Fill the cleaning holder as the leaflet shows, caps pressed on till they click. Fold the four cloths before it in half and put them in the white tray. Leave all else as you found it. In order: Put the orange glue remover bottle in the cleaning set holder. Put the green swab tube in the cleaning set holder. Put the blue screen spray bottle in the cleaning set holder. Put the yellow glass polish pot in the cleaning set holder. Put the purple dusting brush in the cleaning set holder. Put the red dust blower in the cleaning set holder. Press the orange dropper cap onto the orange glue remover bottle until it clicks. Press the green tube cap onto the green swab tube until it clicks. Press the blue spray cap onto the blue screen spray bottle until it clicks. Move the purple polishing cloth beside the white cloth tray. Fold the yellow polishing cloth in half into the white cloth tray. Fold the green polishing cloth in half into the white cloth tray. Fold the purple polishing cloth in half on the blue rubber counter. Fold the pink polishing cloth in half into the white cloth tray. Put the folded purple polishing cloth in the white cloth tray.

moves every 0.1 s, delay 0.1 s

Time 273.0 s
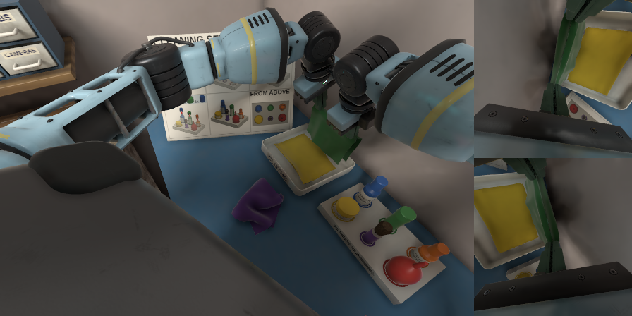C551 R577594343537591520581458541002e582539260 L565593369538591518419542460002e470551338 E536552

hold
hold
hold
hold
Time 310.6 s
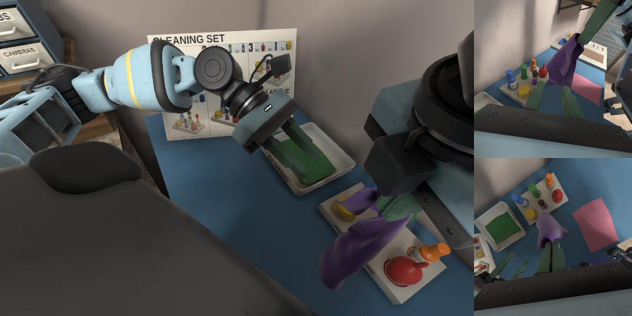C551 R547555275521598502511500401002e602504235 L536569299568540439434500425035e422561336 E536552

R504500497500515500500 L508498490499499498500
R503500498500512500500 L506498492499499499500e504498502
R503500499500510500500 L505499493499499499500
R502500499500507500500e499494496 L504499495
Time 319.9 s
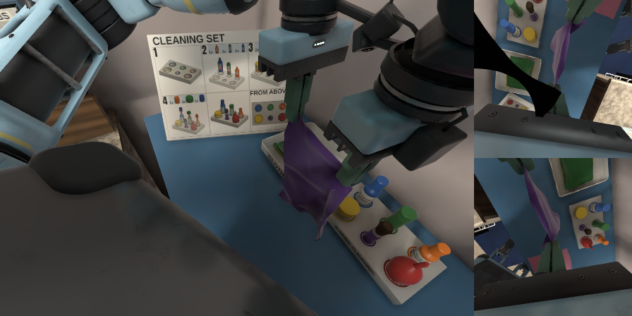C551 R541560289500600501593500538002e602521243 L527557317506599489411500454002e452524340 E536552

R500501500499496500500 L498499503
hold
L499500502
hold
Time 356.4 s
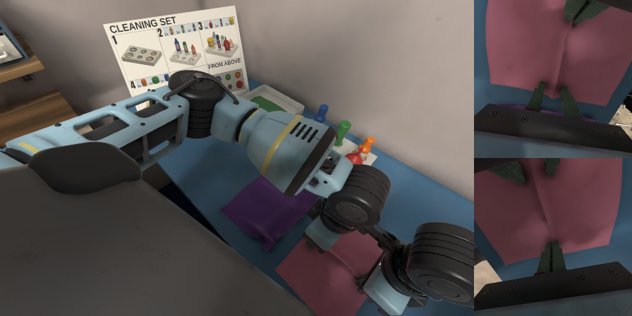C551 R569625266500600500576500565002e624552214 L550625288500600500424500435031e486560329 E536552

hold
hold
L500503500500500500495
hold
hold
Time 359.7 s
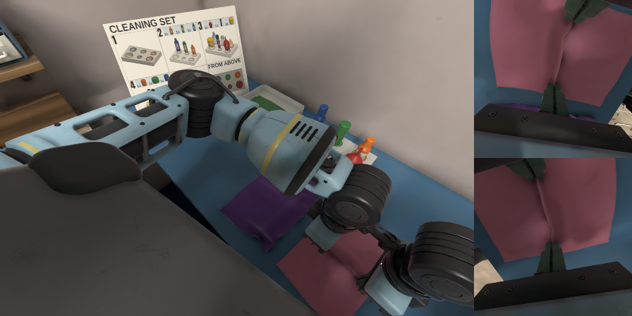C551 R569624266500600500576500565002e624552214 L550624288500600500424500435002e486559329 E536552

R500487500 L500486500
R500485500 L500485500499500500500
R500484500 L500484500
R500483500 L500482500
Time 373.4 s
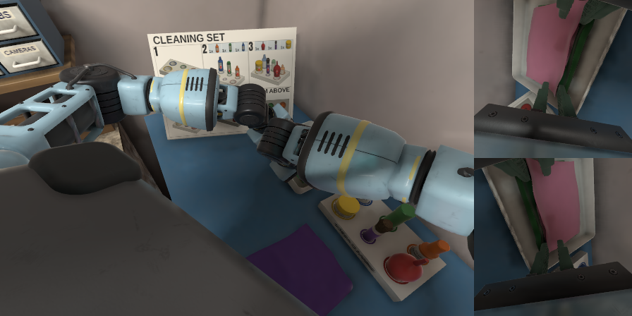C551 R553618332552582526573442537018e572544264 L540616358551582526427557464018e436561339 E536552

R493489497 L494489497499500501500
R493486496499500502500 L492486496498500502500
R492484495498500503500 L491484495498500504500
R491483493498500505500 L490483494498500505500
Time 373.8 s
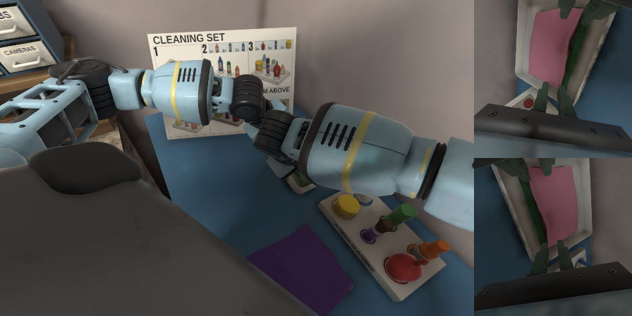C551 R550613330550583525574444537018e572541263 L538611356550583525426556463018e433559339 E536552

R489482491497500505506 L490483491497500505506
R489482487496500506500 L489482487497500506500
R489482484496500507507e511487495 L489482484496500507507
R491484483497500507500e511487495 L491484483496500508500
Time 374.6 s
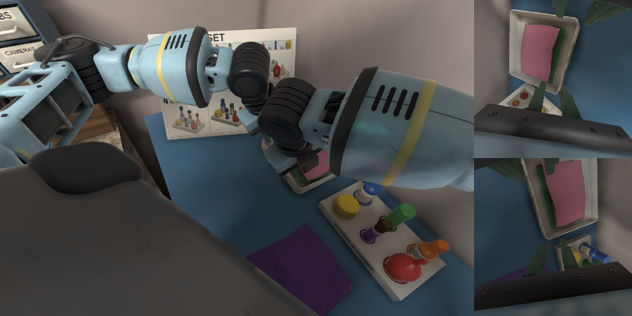C551 R542599320534592517583462541028e580533260 L529598346534592518417538459028e433550341 E536552

R500500499500500500503 L500500499499500500503
hold
L500500500
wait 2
R499500496499500501500 L499500496500500501500
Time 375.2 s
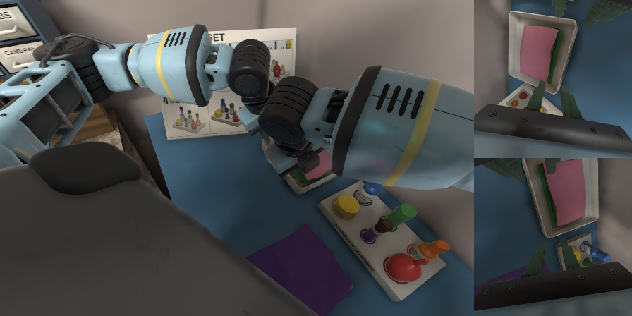C551 R542599319534593517583462541031e580533260 L529598345534593517417538458031e433550341 E536552

R498500491499500502500 L498500491499500502500
R497500482498500503500 L497501482499500503500e504496501
R495501474498500505500 L496501474498500505500
R494501466497500506500 L495501465497500506500
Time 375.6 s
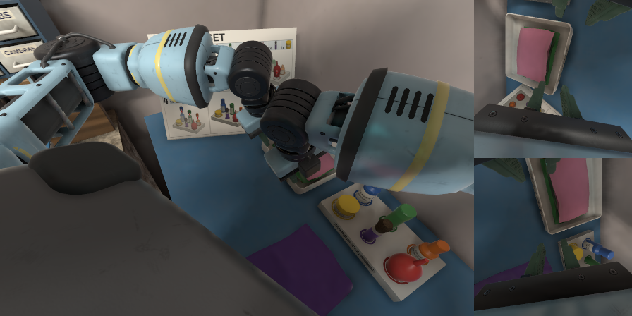C551 R541599315531594515584465542031e583533259 L528598341531594516416535458031e434549341 E536552

R493502460496500507500 L494502459496500507500
R493503457496500507500e522502487 L493503457496500508500
R494503457496500507500e522502486 L494503457496500507500
R496503459496500507500e519504487 L496504458496500507500
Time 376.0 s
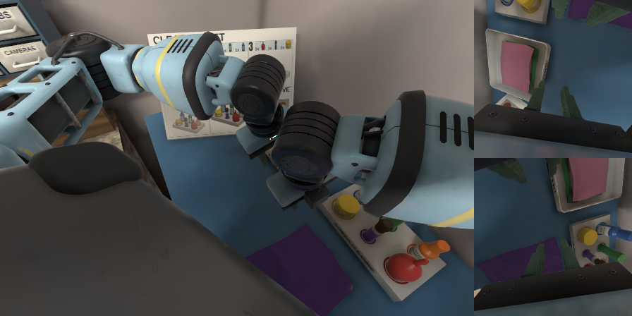C551 R538600298522597511587476543031e592534254 L525598325522597511413524457031e440549342 E536552

R497505460496500507500e520507486 L497506459496500507500
R498509459497500506500e519509486 L498509458496500506500e527503499
R499512459497500506500e518510485 L499511458496500506500
R500515460496500506500 L500514459497500506500
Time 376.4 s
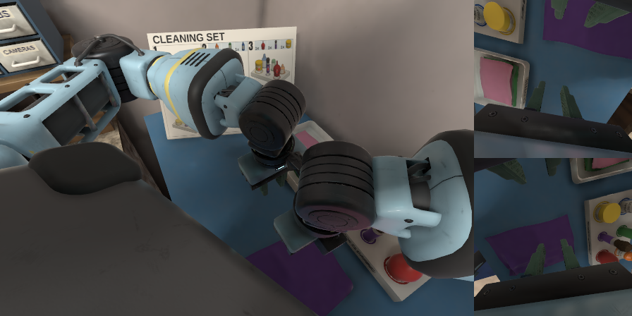C551 R536601282513599507588485544031e600537248 L523600309513599507412515456031e450550342 E536552

R500517462496500505500 L500517461497500506500
R500518466497500504500 L500518466497500505500
R500518472498500504500 L499518472498500504500
R499517478 L499517479498501502500
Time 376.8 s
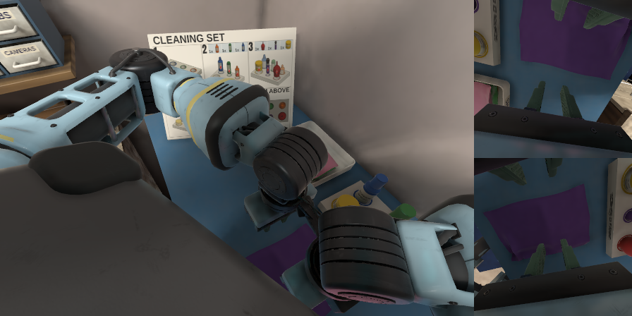C551 R536608265505600502589495545031e607543242 L523607291504600503411505455031e463555339 E536552

R499514485499500502500 L499515484499501501500
R499513489 L499513489499500501500
R499513492499500501500 L499513492
R499511494 L499511495
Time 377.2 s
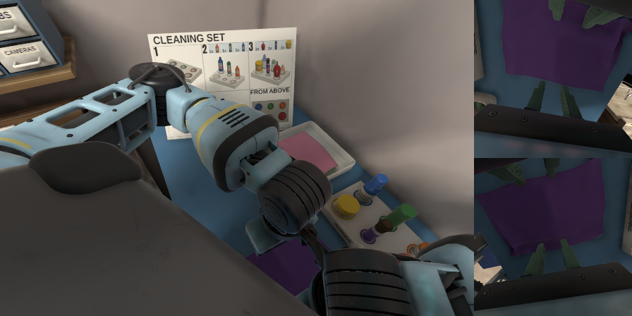C551 R536616256501600501590499545031e609549238 L523614282501600501410501456031e468560337 E536552

R499508497 L499508497500500501500
R499505499 L500505498
R500503500 L500503499
R500502500 L500502500
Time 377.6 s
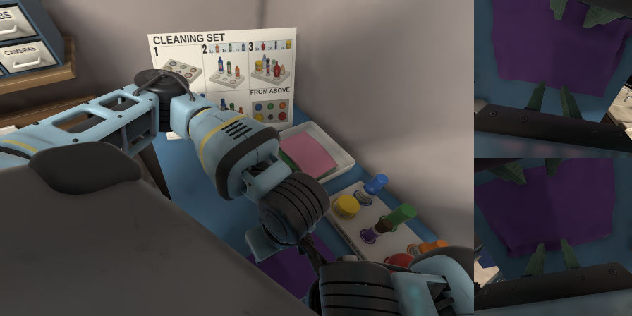C551 R535619254500600500589500545031e609552238 L523618281500600500410500455031e469562336 E536552

hold
hold
hold
R500501500 L500501500
R501502500 L500502499
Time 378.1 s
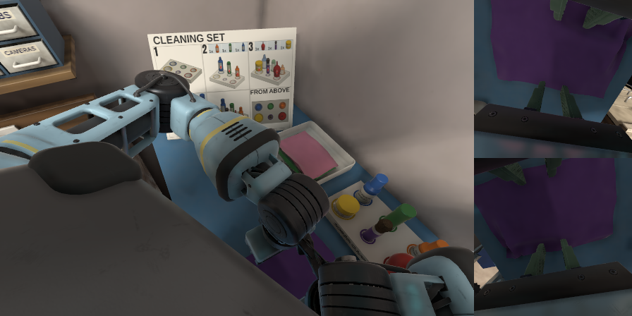C551 R535620254500600500589500545031e609552238 L523619281500600500410500455031e469563336 E536552

R502505499500499500500 L500505498500499500500
R502507499 L501507498500498500500
R502508499500498500500 L501509498
R503508499 L500509498500499500500
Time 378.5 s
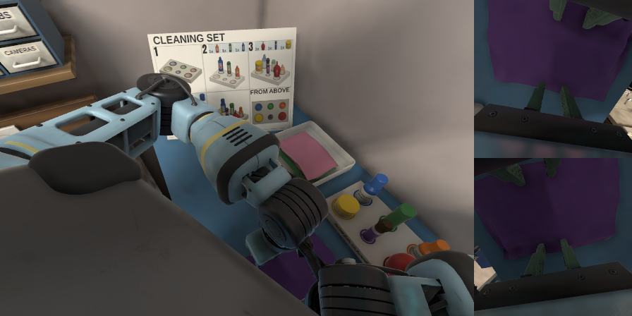C551 R536622254500600500589500546031e610553237 L523621280500600500411500454031e469564335 E536552

R502508499 L499508498
R500506500 L500506499
R500505501 L500504500
R500504500 L500503501
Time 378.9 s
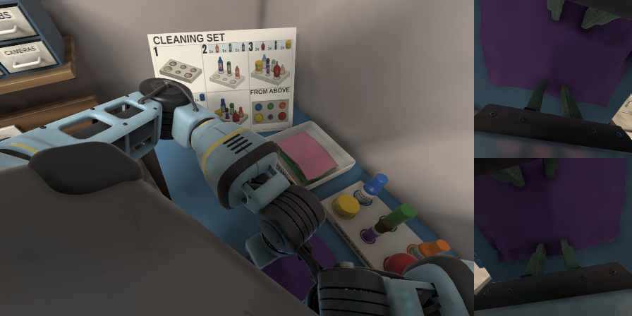C551 R536625254500600500588500547031e610555236 L523624279500600500412500453031e469566335 E536552

R500502500500500500497 L500503501
R500502500500500500496 L500502500500500500497
L500502500500500500496
R501502500500500500503
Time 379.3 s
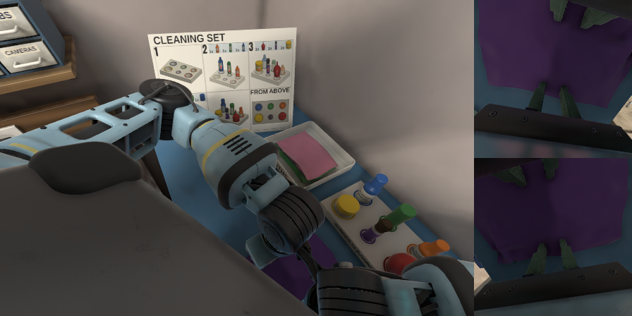C551 R536626254500600500588500547027e610556237 L523625279500600500412500453028e469567335 E536552

hold
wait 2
L500502500500500500503
hold
hold
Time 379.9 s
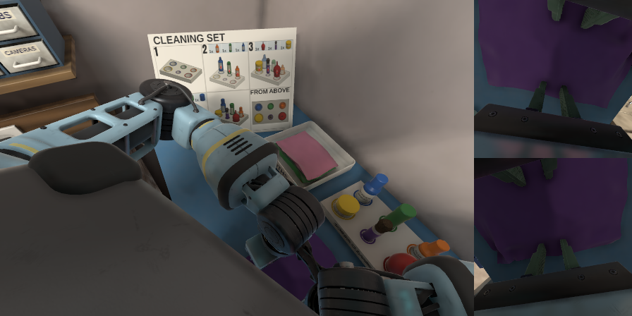C551 R536626254500600500588500547030e610556236 L523625279500600500412500453028e469567335 E536552

hold
R500502500500500500494 L500502500500500500494
hold
hold
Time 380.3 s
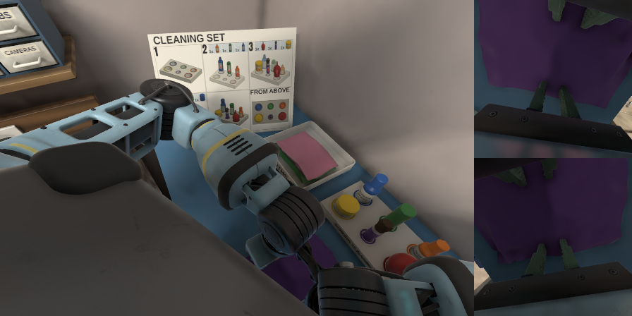C551 R536626254500600500588500547029e610556236 L523625279500600501412500453026e469567335 E536552

hold
R501502500500500500497 L500502500499500500497
hold
hold
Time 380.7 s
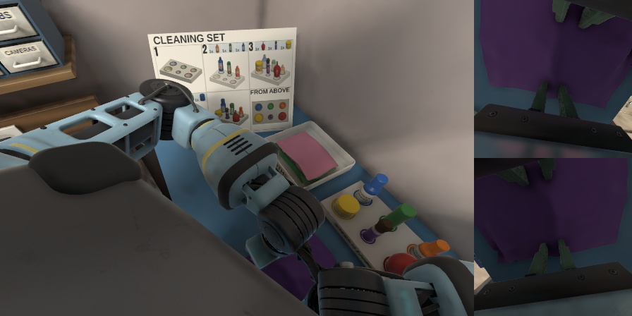C551 R536626254500600500588500547022e610556236 L523625279500600500412500453022e469567335 E536552

hold
R501502500500500499495 L500502501500500500495
Re500498502
hold
hold
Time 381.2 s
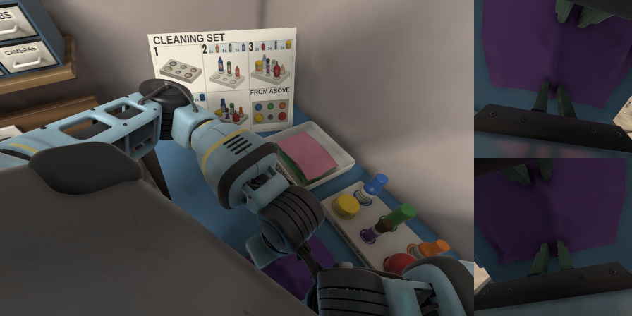C551 R536626254500600500588500547017e610555237 L523625279500600500412500453017e469567335 E536552

hold
R501502500500500500497 L500502500500500500497
hold
hold
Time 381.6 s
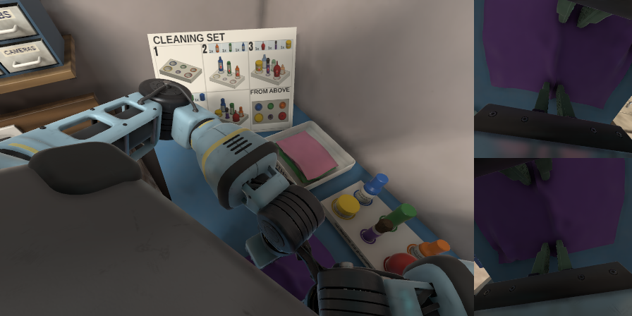C551 R536626254500600500588500547015e610555237 L523625279500600500412500453015e469567335 E536552

hold
R501502500500500500495 L500502500500500500495
hold
hold
hold
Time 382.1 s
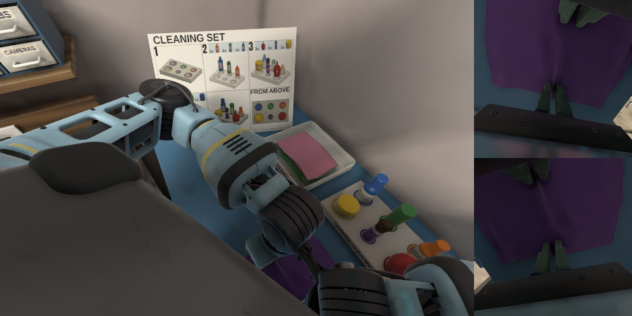C551 R536626254499600500588500547010e610555236 L523625279500600500412500453010e469567335 E536552

R501502500500500499497 L500502500500500500497
L500502500500500500506
R501502500500500500503 L499502500500500500504
hold
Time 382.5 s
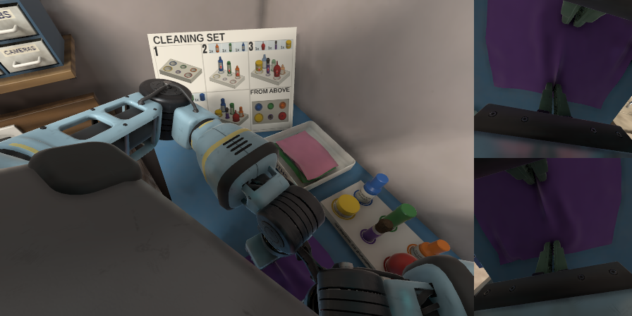C551 R536626254500600500588500547006e610555237 L523625279500600500412500453007e469567335 E536552

R501502500500500500497 L500502500500500500497
hold
hold
R501502500500501500504 L499502501500500500504
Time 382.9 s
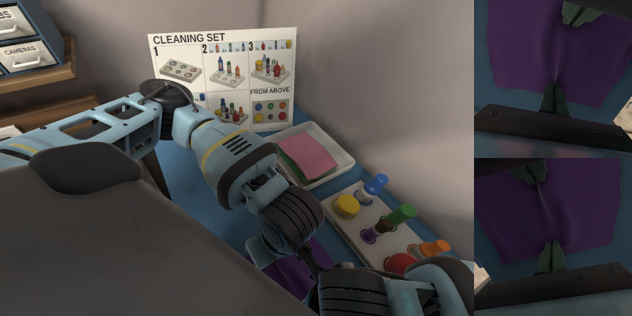C551 R536626254500600500588500547002e610555236 L523625279500600500412500453003e469567335 E536552

R501502500500501500495 L499502501500500500495
hold
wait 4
R501501500 L500501500
R501500500 L500499500
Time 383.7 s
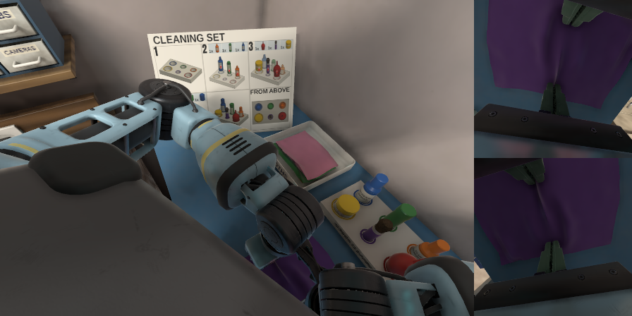C551 R536626254499600500588500547002e610555236 L523625279501600500412501453002e469567335 E536552

R500497500 L499496500
R500493499 L499493500
R500489499 L500489500
R500486500 L501486500
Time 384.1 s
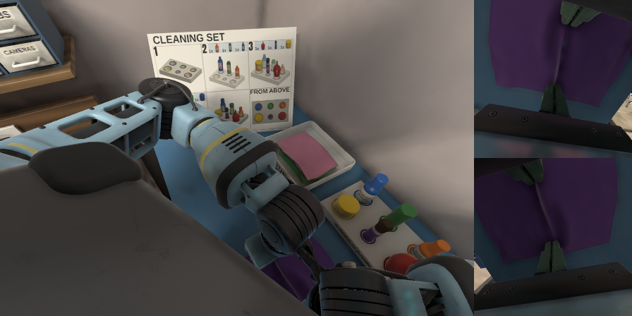C551 R536624254500600500588500547002e610554236 L522623279500600500412501453002e469566335 E536552

R500485500 L501485500e503488503
R500484500 L500484500
R500483500 L499482500
R500482500 L499482500
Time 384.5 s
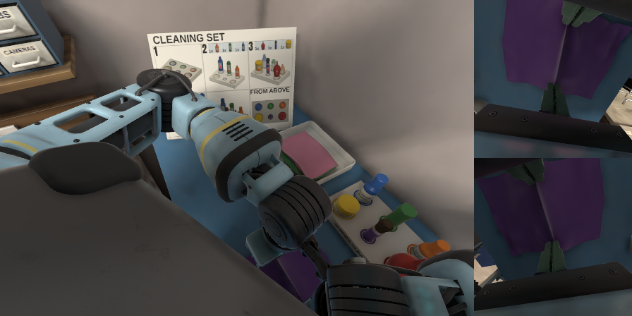C551 R536618254499600500588500547002e611550236 L523616279500600500412501453002e470561336 E536552

R500481501 L500481501
R499480501e500483502 L500480501
R499479501 L500479502
R499478502500499499500 L499478502
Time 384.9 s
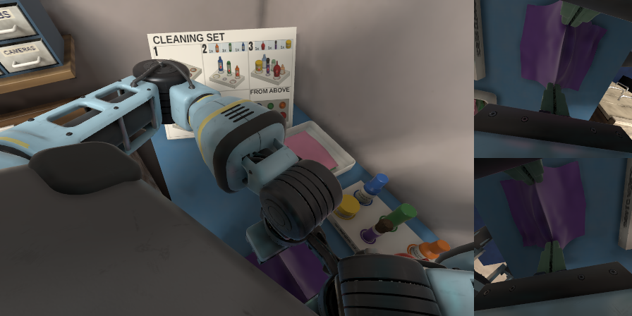C551 R536609254499600500589500547002e611544237 L522608279500600501412501453002e471557337 E536552

R499478502 L499478503
R499478504 L499478504
R499476509 L499476509
R499474515500501499500 L499473516
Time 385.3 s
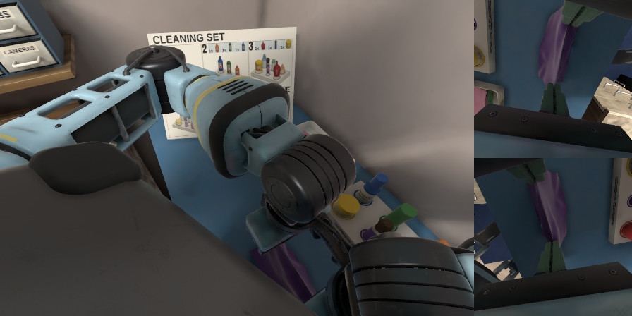C551 R536599255500600501588499547002e610537238 L522598281500600501412501453002e470551338 E536552

R498474522 L498473523500500499500
R498476527500500498500 L498476527501500498500
R499482529501500498500 L499482530501500498500
R500488530502501498500 L501488532502500498500
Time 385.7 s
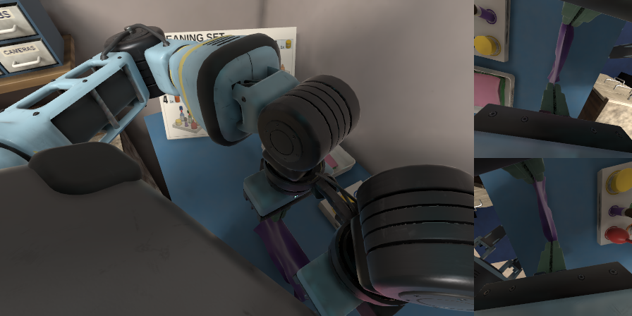C551 R535588264502600501588498547002e607531240 L521587289502600501411502454002e464545340 E536552

R502492534502501497500 L502491535502501497500
R503494538501500497500 L503493538502501497500e477495503
R505495542502500496500 L505495542502500497500e477496503
R507496544503501496500 L507496546503500496500e482498501
